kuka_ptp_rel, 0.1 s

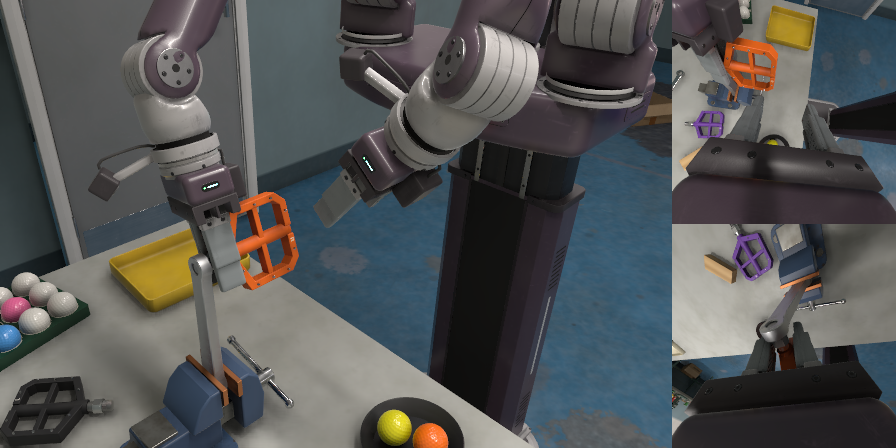R joints -17 55 8 75 -153 -42 8, 531 28 235, -3 31 -95, -20 -93 -30, 27. L joints 10 24 24 106 56 50 34, 413 105 314, 0 -64 -77, -100 0 0, 55. Torso joints 847. Base. Camera 816 496 614, -60 -62 -51, -72 69 1

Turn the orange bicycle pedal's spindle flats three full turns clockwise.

R: PTP_REL {A1 2.42, A2 0.16, A3 1.82, A4 -0.23, A5 9.81, A6 -2.27, A7 -10.18}
R: GRIP(18.5)
L: PTP_REL {A1 0.02, A2 0.05, A3 -0.01, A4 -0.05, A5 -0.03, A6 0.03, A7 0.02}
